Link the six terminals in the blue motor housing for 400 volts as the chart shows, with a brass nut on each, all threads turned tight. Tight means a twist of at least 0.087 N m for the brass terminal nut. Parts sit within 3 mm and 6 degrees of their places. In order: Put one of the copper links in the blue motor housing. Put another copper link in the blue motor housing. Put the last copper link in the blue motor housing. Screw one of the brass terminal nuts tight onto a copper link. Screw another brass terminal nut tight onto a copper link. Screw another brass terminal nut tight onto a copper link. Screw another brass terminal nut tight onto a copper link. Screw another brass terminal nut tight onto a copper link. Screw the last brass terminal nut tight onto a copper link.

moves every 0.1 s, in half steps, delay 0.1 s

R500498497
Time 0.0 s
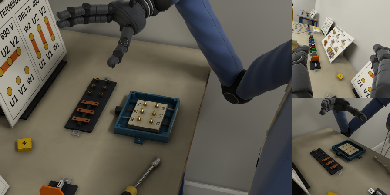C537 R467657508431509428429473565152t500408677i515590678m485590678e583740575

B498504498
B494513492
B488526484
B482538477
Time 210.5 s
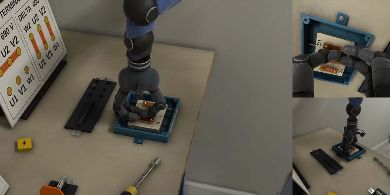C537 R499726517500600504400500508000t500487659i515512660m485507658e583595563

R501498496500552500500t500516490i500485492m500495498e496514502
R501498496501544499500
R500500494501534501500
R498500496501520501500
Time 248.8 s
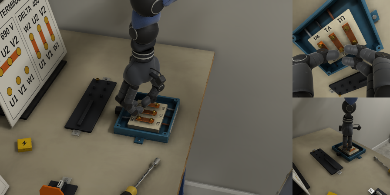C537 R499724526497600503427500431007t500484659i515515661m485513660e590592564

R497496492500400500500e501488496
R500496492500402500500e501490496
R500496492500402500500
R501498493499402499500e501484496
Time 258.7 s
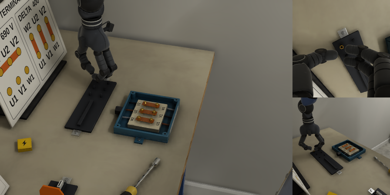C537 R463723565500600501572501430013t500481659i515517660m485516660e560581547

R500512497e498530511
R500516497e499538516
R501518499e499538516
R500512494e499532513
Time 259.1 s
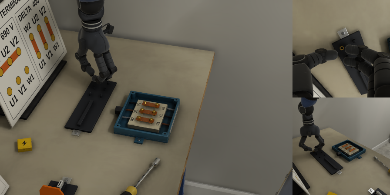C537 R463725565500600501572500430013t500481659i515517660m485516660e560584548

R501506496e499530513
hold
R501500499
hold
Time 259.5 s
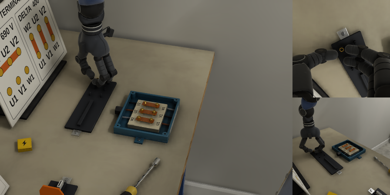C537 R464728565500600501572500430013t500481659i515517660m485516660e561589551

hold
Rm500501501
R501496499e500522508
Re500522508
hold
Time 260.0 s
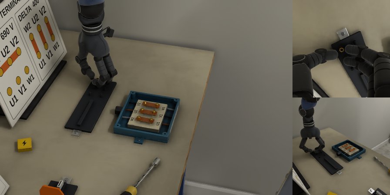C537 R464728565500600501572501430014t500481659i515517660m485517660e562590551

hold
R500496497500500500500
Rt500505500i500496500m500496500
Ri500495500m500495500
Rt500505500i500495500m500495500
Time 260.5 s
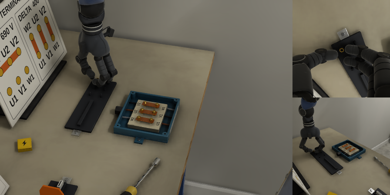C537 R464728565500600500572500430012t500482659i515517660m485516660e562590552

Rt500504500i500495500m500495500
Rt500504500i500495500m500495500
Rt500499500i500499500m500498500
Rt500500498i500498498m500500499
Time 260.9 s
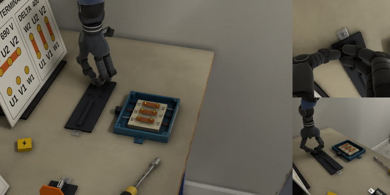C537 R464728565500600500572500430002t500487659i515512661m485510660e562590552

Rt500502497i500497497m500500498
Rt500502498i500498498
R500492497t500503499i500497499m500498500
R503486494500496500500e507516510
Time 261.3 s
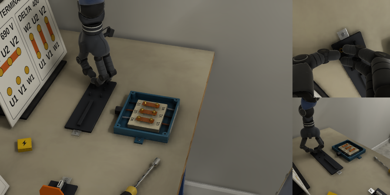C537 R464728565500600500572500430001t500487658i515512660m485509659e562590552

R510474490500474500500i500496498m500499500e520522519
R521468484500450500500e532528527
R537464472499426499500e540510524
R550468462499410499500e543478513
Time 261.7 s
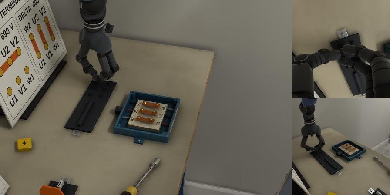C537 R466724564500600500583501444000t500487658i515512661m485508659e567593555

R558472453500398500500e541456503
R568478448500392500500e542448499
R573484445499388499500e544450497
R575490444499386499500e542452496
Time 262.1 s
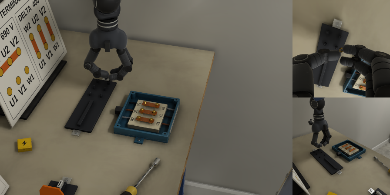C537 R477719555499600501599501511000t500487658i515512661m485508659e577584557

R573496445499388499500e538458495
R573498443499386499500e537458493
R570500445499386499500e531466493
R568502448499386499500e528468493
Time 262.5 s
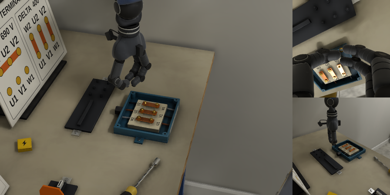C537 R492718544499600501560500580000t500487658i515512661m485508659e586574556

R557508457499394499500e532504513
R541510468499404499500e541554538
R525510479499428499500e537574546
R511504491499454499500e518552528
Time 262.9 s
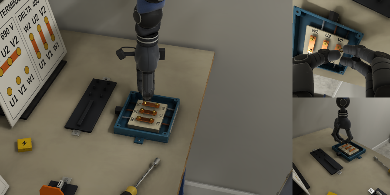C537 R504719535499600501488499599000t500487658i515512661m485508659e594574558

R501500496499476499500
R500498494
hold
hold
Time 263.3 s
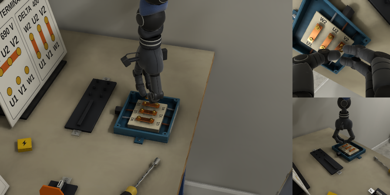C537 R506721534500600500465500594000t500487658i515512661m485508659e596580561

hold
hold
R497504497
R494510497500498500500
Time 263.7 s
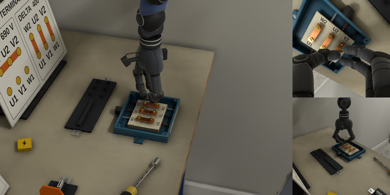C537 R506720534500600500466500594000t500487658i515512661m485508659e596580561

R496510496
R497506497i500495497
R500502497
hold
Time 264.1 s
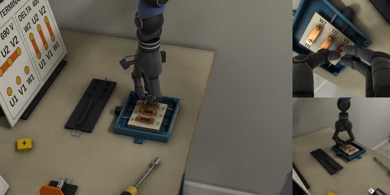C537 R505723534500600499465501594000t500487658i515512661m485508659e595581562

hold
hold
R500500497
R500502497
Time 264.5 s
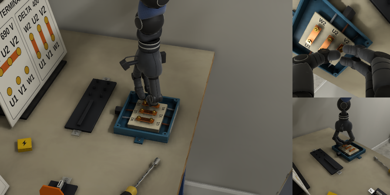C537 R505723534500600499465500594001t500487658i515512660m485508659e595581562

R500504497
R501504499
R501504499t500502499
hold
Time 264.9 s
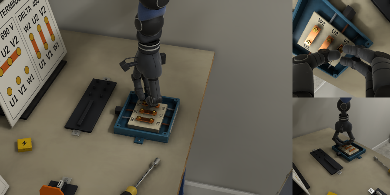C537 R505724534500600499465500594001t500487659i515512660m485508659e594582562

R500502497
hold
hold
hold
R498498496504500496500t500506497i500492496m500497498
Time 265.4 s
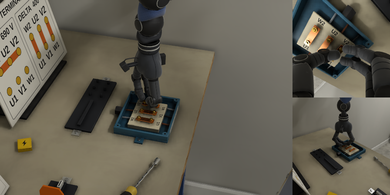C537 R505725534500600499465500594001t500487659i515512660m485508659e594582562

R498496496505504491500t500511494i500488494m500493496
R497496494504506493500t500515491i500485492m500490495
R498498496500512497500
R500498494500534500500t500515491i500484491e509544520
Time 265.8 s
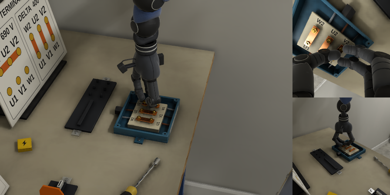C537 R505724534504600502468500595000t500488659i515512660m485501655e590581560

R500498494500560500500i500483491m500496498
R498498493500580500500t500515490
R497498492500594500500
R497500492501602501500
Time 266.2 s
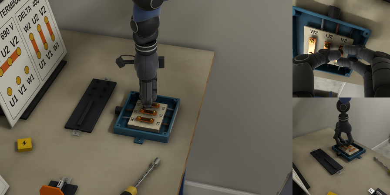C537 R505724533504600499513500599000t500488659i515512661m485501656e593588564

R496500493501602501500
R494500495501602499500e510528512
R494500495500602500500e512526511
R493500496500602500500e512528511
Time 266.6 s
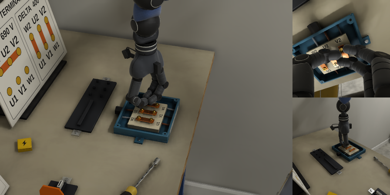C537 R504724531503600497575500566000t500488659i515513661m485501656e595594567

R493498496500600500500e512530511
R494500497500594500500e509526508
R494500497500594500500e507510504
R494500500500598500500
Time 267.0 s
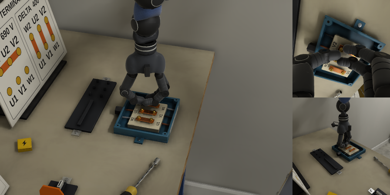C537 R503724531500600496600500502000t500488659i515513661m485501656e597598568

R494500500500600500500
R496500502501602501500e512524508
R496500502501604501500
R496500502500602500500
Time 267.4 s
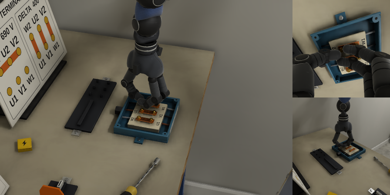C537 R501724532497600497576500436000t500488659i515513661m485501656e599601569

R497500503500602500500e503524506
R499500501500602500500
R500500503500602500500e500518503
R500500503500602500500
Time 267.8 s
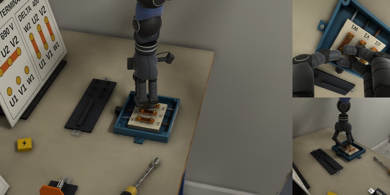C537 R501724533496600499513500401000t500488659i515512661m485501656e600605571

R501500501503602500500
R503498500501600501500e496518502
R503500500500598500500
R504500498500598500500e496512502
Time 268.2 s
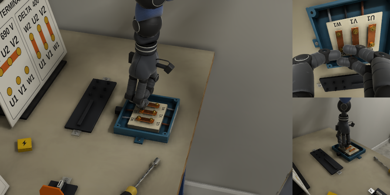C537 R501724534496600503445500417000t500488660i515512661m485501656e600608571

R504498498500598500500
R504498498500598500500
R506500497500596500500e496516502
R504500496503594500500e489500498
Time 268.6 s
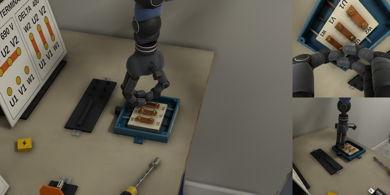C537 R503725535499600504404500472000t500488659i515512661m485501656e599610571

R503498494503592500500e493498499
R504498493500594500500e497504500
R504500493500592500500e491482495
R501500493500580500500e485450486
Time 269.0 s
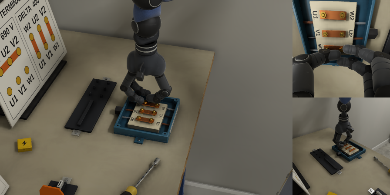C537 R504725535501600504407500538000t500488659i515512661m485501656e598610571

R501500493500562500500e485456486
R500498494500534500500
hold
hold
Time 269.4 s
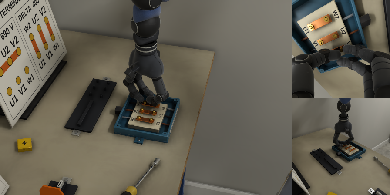C537 R504725535503600503427500568000t500488660i515512661m485501656e596602569

Rt500514491i500484492
R497496497500494500500t500506497i500493497m500498499
R494494497500464500500t500499500i500501500m500501500
R494494497500428500500t500498500i500502500m500502500e500488497
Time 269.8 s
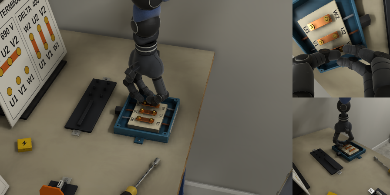C537 R504724535503600503424500565000t500488660i515512661m485501656e596602569

R493494499500406500500t500497500i500504500m500504500
R494496500500402500500t500496499i500504500m500509501e503486497
R496498499500398500500i500501500m500509502
R494496497500400500500t500499499i500499499m500508502e503486497
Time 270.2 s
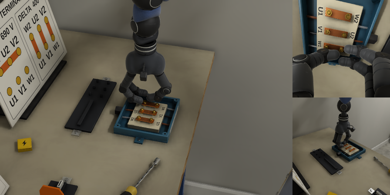C537 R503724535500600504400500505004t500484659i515516661m485507657e596599568

R494496495500398500500m500505502
R494496495500398500500t500501500m500503502e507486498
R496498493500398500500m500502502e507486498
R496498493499400501500e506486497
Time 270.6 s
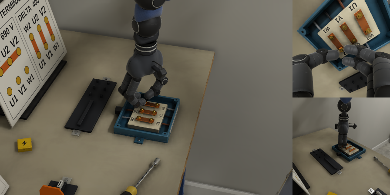C537 R502724535497600504422500437007t500484659i515515660m485513659e596596567

R497498492500398500500e504488498
R498496493500400500500e503488497
R500496492500400500500
R500496492500400500500e501488496
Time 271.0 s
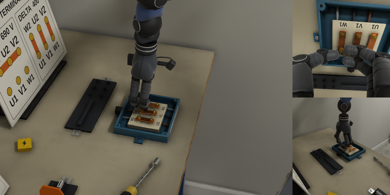C537 R501724533496600501484500401007t500484659i515514660m485513660e597592566

R503498491500398500500
R503496491500400500500e496482493
R504498493499400499500e496478493
R503498494499400499500e490480490
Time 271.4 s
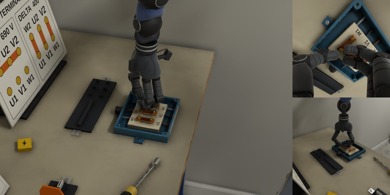C537 R501724532496600498554500416007t500484659i515514660m485513660e596588565

R505498494500398500500
R505496494499398501500e491480489
R507496496500400500500e487476488
R506496497500400500500e485474486
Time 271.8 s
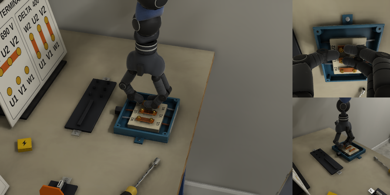C537 R502724531499600496596500473007t500484659i515514660m485513660e594583562

R506498497500398500500
R507498498500398500500e483476484
R506496500500400500500
R507498501500400500500e478474479
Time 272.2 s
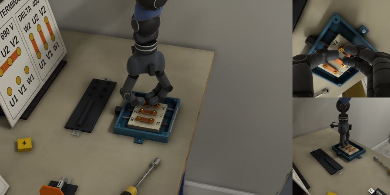C537 R504724532502600496590500545007t500484659i515514660m485513660e591578559

R504498501500400500500
R504500501500410500500e491502497
R501500501499426499500e508540524
R503502503499452499500e514548529
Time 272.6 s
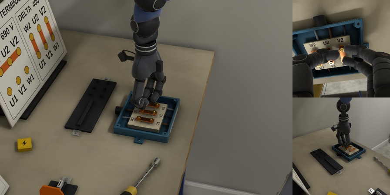C537 R505724532504600499542500591007t500484659i515514660m485513660e587573555

hold
hold
hold
hold
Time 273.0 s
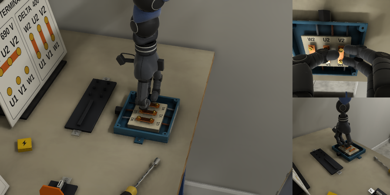C537 R505725533504600499528500596007t500484659i515514660m485513660e589579559

R500496497t500502500i500498500m500499500e506516508
R500496497501504501500t500506500i500495500m500495500e509526514
R498498496500508500500i500495500e512528517
R500498494500512500500t500505500i500495500m500495500e509534517
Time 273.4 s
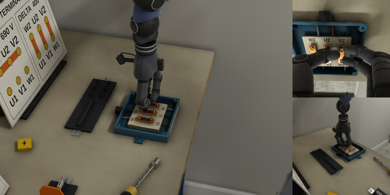C537 R505725533504600499530500595002t500487659i515512661m485511660e590581560

R500500494500532500500t500502498i500497498m500499499e516560526
R500498494500556500500t500507494i500491495m500496497
R497500494500580500500t500512490i500487491m500492494
R496498493501594499500t500514490i500486491m500491494
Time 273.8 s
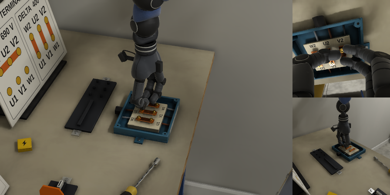C537 R504725532503600497556501583000t500488659i515512661m485507658e593589564

R494496495501600499500t500515490i500485491m500492496
R496496496500602500500m500495498
R496496496501602501500i500484491e516528512
R497496497503602500500
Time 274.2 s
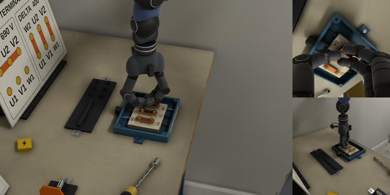C537 R503725531501600495597500526000t500489659i515512661m485502656e596596567

R497496497501602499500
R497498497500596500500e509516505
R497498497500592500500e503500500
R499498499500592500500
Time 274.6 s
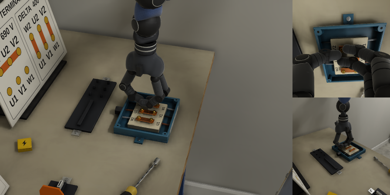C537 R502725532498600496590500456000t500489659i515512661m485501656e599600569

R499498499501598499500
R499498499501600499500e504520507
R499498499500600500500
R500498500500602500500e502518504
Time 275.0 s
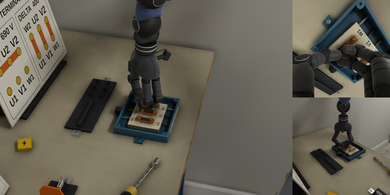C537 R501725533496600499540500408000t500489659i515512661m485501656e599602570

R501498499500602500500
R501498499500600500500
R501498499500600500500e497516503
R503498497500598500500
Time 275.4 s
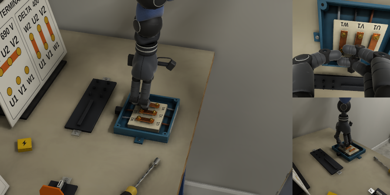C537 R501725534495600501469500405000t500489659i515512661m485501656e600606571

R503498497500596500500
R503498497500598500500e492514500
R503498497500598500500
R503498494500600500500
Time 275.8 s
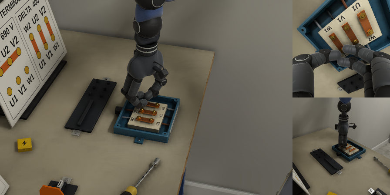C537 R502725535498600504414500448000t500489659i515512661m485501656e599608571

R503496494500600500500e492516500
R503496494500598500500
R501498493500596500500e490494496
R501498493501592501500t500515491i500483490m500496498e488474492
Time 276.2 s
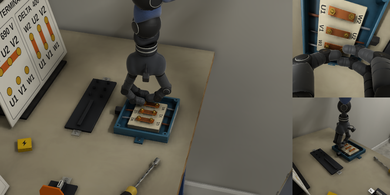C537 R504725535501600504401500517000t500489659i515512661m485501656e598610571

R501496493501582501500e484452485
R500496494500566500500e488454486
R498498496500538500500
R496498496500514500500
